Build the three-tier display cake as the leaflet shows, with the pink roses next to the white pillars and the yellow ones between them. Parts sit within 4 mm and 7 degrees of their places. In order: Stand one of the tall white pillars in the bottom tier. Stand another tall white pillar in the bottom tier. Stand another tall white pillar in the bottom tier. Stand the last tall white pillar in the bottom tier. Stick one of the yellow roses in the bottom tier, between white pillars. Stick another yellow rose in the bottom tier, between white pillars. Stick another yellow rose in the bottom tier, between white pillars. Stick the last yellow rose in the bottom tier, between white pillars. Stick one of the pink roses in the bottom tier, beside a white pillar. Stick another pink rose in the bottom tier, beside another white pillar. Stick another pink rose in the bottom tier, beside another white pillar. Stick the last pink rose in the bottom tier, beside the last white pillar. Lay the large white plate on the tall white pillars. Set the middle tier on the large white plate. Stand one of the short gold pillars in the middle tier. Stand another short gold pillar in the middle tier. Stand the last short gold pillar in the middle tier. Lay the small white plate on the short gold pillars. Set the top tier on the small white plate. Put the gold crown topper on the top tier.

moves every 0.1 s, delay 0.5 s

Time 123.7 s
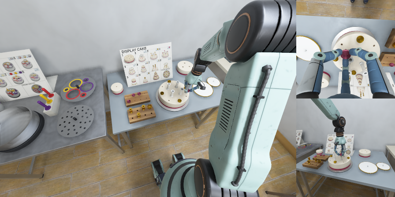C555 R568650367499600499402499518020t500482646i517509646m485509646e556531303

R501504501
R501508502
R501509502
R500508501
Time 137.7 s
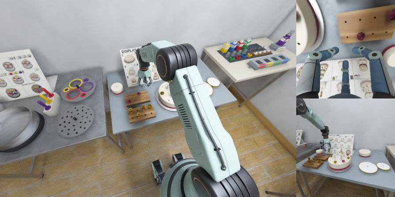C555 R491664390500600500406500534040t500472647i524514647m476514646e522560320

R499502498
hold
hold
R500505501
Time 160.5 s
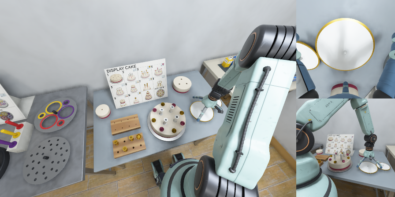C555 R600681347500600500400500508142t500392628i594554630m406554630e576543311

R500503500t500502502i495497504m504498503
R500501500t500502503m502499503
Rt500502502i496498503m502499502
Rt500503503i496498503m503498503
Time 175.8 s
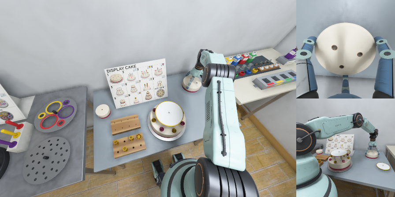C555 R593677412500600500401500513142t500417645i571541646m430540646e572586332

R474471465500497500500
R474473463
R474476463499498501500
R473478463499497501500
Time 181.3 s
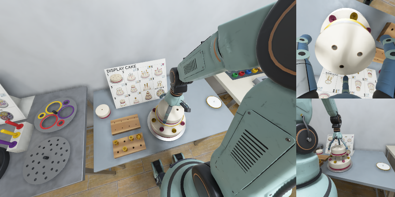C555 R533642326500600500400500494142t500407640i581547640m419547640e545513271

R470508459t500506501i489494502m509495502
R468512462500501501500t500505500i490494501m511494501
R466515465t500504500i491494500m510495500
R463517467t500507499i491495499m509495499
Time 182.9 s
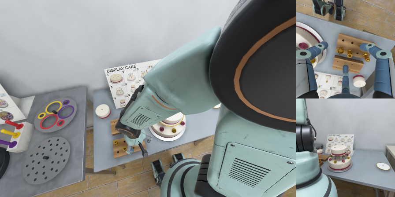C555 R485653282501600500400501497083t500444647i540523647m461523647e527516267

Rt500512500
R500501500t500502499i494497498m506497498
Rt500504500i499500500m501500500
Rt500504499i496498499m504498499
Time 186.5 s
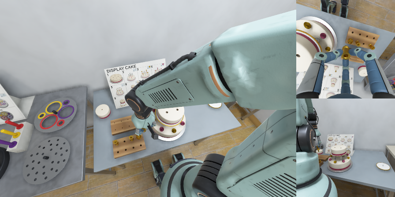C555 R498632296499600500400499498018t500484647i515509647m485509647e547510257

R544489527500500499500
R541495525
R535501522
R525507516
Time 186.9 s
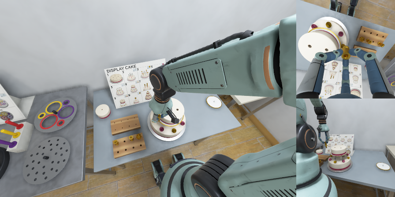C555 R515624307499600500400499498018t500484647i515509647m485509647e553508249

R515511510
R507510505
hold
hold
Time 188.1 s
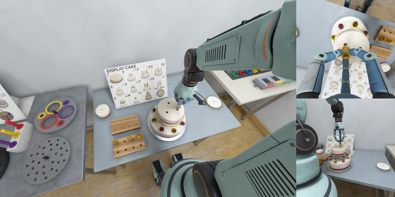C555 R542623324500600500400500498018t500484647i515509647m485509647e549509254

R500508500
R500506500
R500504500
hold
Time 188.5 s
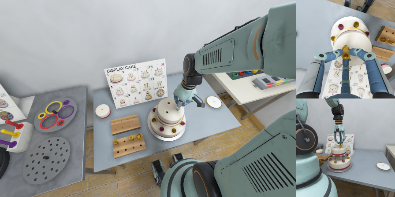C555 R542627324500600500400500498018t500484647i515509647m485509647e549510257

Rt500510495i485493492
hold
hold
Rt500505498i492496497m508496497
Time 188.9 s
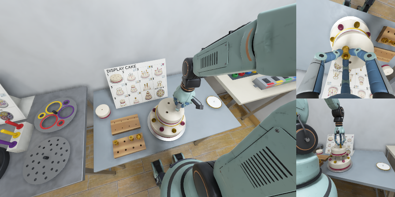C555 R542631324500600500400500498018t500484647i515509647m485509647e548510259

Rt500501500i500499500m501500500
Rt500498500i502501500m498501500
Rt500496500i503502500m497502500
Rt500490499i508505499m492504499
Rt500491500m493504500
Rt500495500i504502500
Rm498501500
R500496500
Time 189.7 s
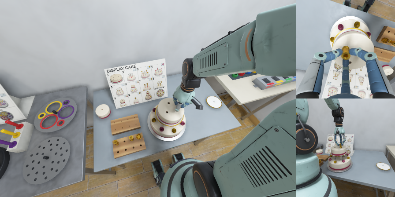C555 R542631324500600500400500498022t500482647i517510647m483510647e548510260

R500490500
R497484499
R490481496
R477486491
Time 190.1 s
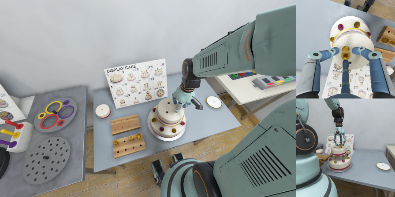C555 R542631324500600500400500498038t500473647i524514646m477513647e548510260

R463498485
R455508482
R452513481
R454516481
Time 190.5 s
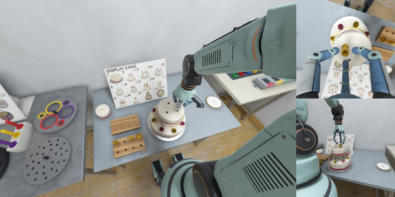C555 R541626323500600500400500498038t500473647i523514647m476514647e549510257

R454518481
R454520481500500501500
R454521482
R454521482
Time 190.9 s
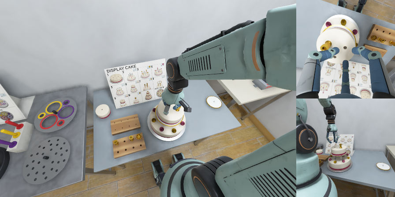C555 R525626317501600500400501498038t500473647i523514647m476514647e550509253

R455522482
R456523482
R455523482
R456523483
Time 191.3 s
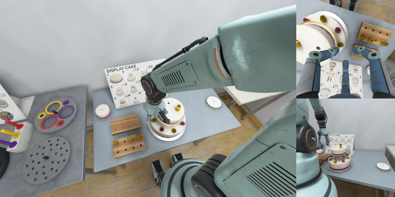C555 R507633309501600500400501498038t500473647i523514647m476514647e546510260

R456525483
R456526482
R457527483
R462526485
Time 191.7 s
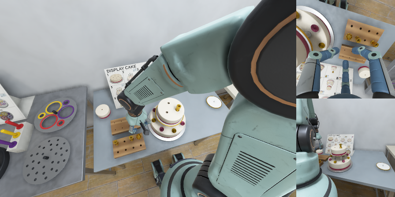C555 R486643300501600500400501498038t500473647i523514647m476514647e534514268

R468523487
R476520490
R485515494
R493510497
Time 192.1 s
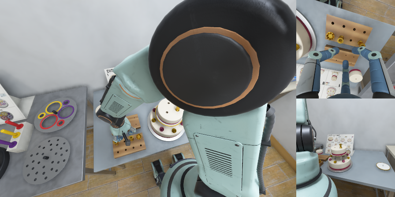C555 R467654292501600500400501498038t500473647i523514647m476514647e518521273

R497505499
hold
hold
R501504500
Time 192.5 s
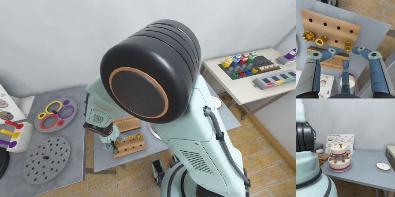C555 R454663286500600500400500498038t500473647i523514647m476514647e504529274

R501508499
R500511499
R500513500
R500512500
R500508500t500505500i496498500m504498500
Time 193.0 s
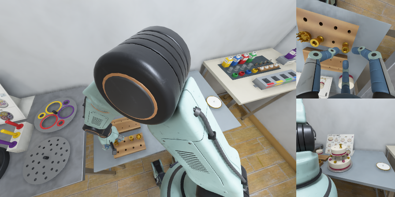C555 R453665286500600500400500498038t500473647i523514647m476514647e501531274

R500505500
Rt500505500i496497500m504498500
Rt500505500i496497500m504497500
R500500500t500505500i496497500m504497500
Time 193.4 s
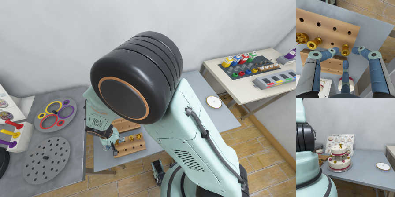C555 R453669286500600500400500498038t500473647i523514647m476514647e498533276

Rt500505500i495498500m504498500
Rt500505500i495498500m505498500
R500499500t500501499i499499499m501500499
R500494500t500505497i494496496m506496496
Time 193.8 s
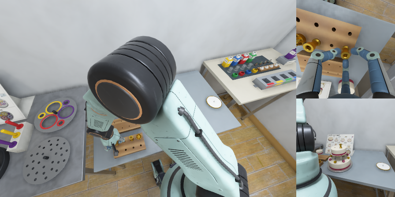C555 R453672286500600500400500498030t500478647i520512647m480512647e497535276

R500486500t500509495i488493493m512493493
R500476500t500511495i486492492m514492493
R502468501
R511464507
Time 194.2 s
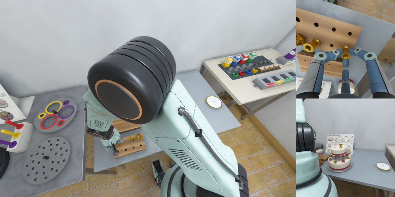C555 R453672286500600500400500498021t500483647i516509647m483510647e497535276

R523462514
R533466520
R537471522
R540473524
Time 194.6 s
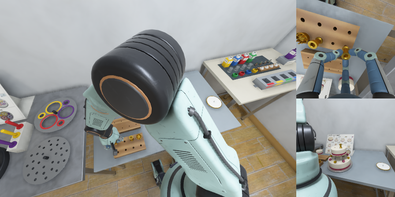C555 R453666286500600500400500498018t500484646i515509646m484509646e501531274

R540475525
R541476525
R542476526
R542477525
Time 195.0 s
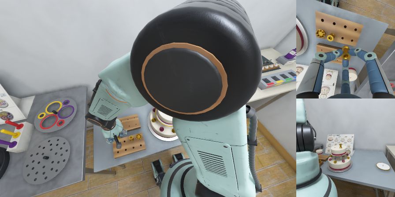C555 R462651291499600500400499498018t500484646i515509646m484509646e515522272

R542478525
R542478526
R542479527
R543481527
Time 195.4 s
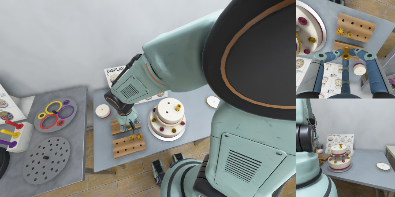C555 R479639302499600500400499498018t500484646i515509646m484509646e531515269

R543482527
R545484528
R544487527
R539493524
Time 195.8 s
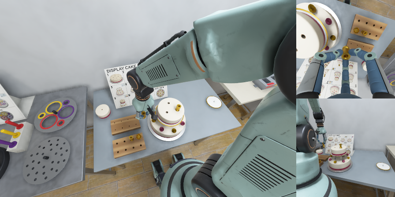C555 R497629313499600500400499498018t500484646i515509646m484509646e543511263

R531500520
R521507514
R511510508
R504507503
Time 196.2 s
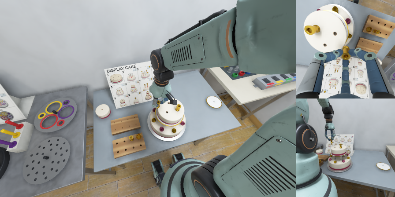C555 R516621325499600500400499498018t500484646i515509646m484509646e547510260

R501503501
hold
R500500500
R500501500
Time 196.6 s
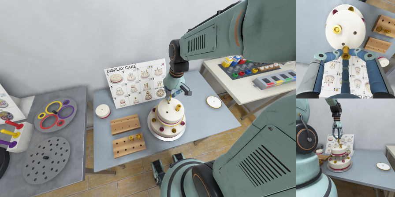C555 R529621333499600500400499498018t500484646i515509646m484509646e547511263

R500504500
R501508500
R501509500
R500509500
R500509500
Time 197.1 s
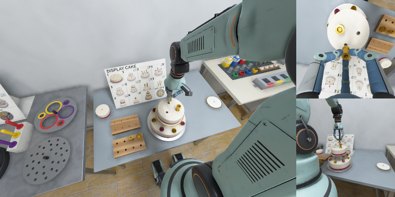C555 R531622334500600500400500498018t500484646i515509646m484509646e547511264

R500510500
R500510500
R500508500
R500506500
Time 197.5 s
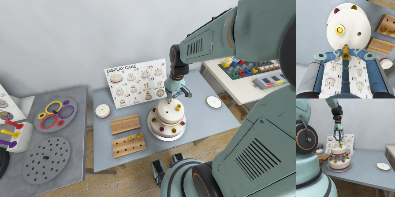C555 R531625334500600500400500498018t500484646i515509646m484509646e546512266

R500504499
hold
hold
hold
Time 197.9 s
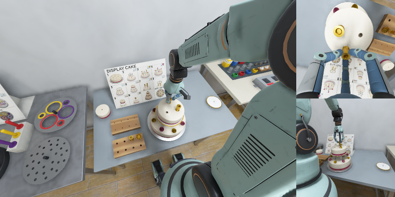C555 R531629334500600500400500498018t500484646i515509646m484509646e546512268

Rt500505498i494496497m507497497
Rt500501500i499500500m501500500
Rt500498500i502501500m498501500
Rt500496500i503502500m497502500
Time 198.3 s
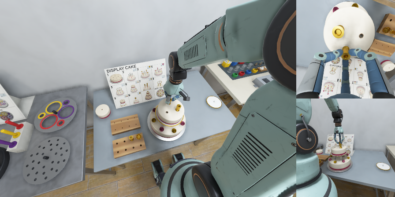C555 R531631334500600500400500498018t500484646i515509646m484509646e546513269

Rt500491500i507504500m493504500
Rt500491500i507504500m493504500
Rt500495500i504502500m496503500
hold
R500496500
R500490500
R497484498500501500500
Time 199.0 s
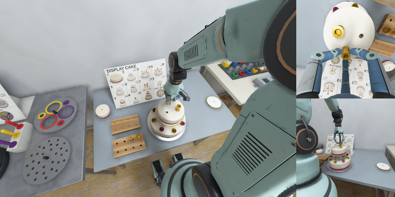C555 R531631334500600500400500498031t500476646i520512646m479512646e546513269

R492479494500503500500
R481484486500506500500
R468498477500508500500
R460511471500510500500
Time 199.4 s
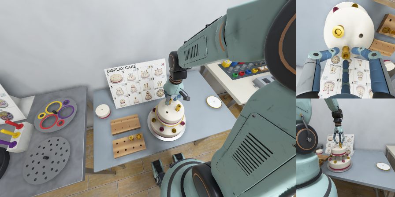C555 R531630334500600500400500498037t500473646i523513646m476514646e546513269

R459517470500510500500
R461520471499510501500
R461523472499510501500
R462526472500511501500
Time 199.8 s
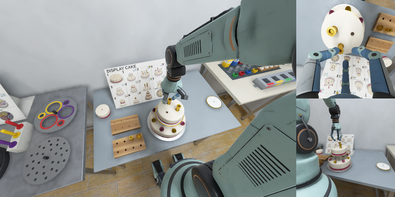C555 R525623330500600500400500504037t500473646i523513646m476514646e547511263

R462528472500511501500
R463529473500510501500
R464530473500510501500
R464533474500511501500
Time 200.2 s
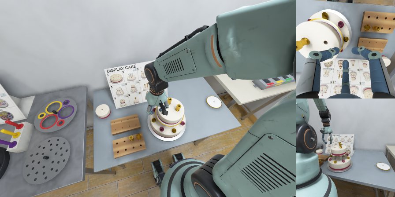C555 R508631317501600500402501519037t500473646i523513646m476514646e545511262

R466535476499510501500
R471535479499509501500
R478532483500508501500
R486526489500507501500
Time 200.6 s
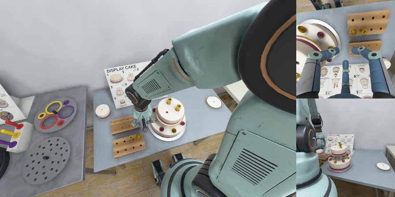C555 R492643305501600501406500534037t500473646i523513646m476514646e537513268

R492521494500505501500
R496514498
hold
R500501500
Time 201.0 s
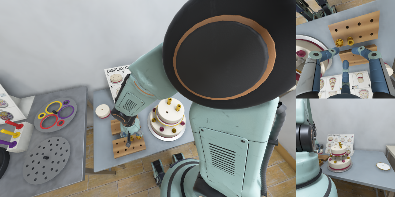C555 R478657295501600500412500547037t500473646i523513646m476514646e522520274

hold
hold
R500504500
R500508500
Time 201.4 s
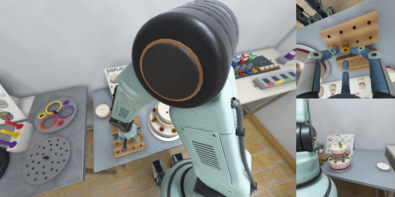C555 R475665292500600500415500552037t500473646i523513646m476514646e513525277

R499512500
R499513500
R500511500
R500508501t500505500i497498500m504498500
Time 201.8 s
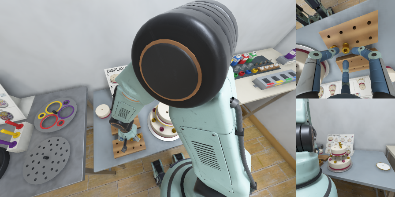C555 R475665292500600500415499552037t500473646i523513646m476514646e513525278

R500505501
R500503500t500505500i497498500
Rt500505500i497498500m504498500
Rt500504500i497498500m504498500
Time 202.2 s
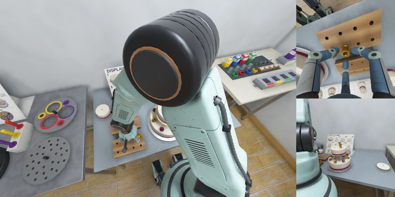C555 R475670292500600500415500552037t500473646i523513646m476514646e509528280

Rt500505500i497498500m504498500
Rt500505500i496498500m504498500
R500499500t500499500m499500500
R500494500t500502499i498499499m502498499
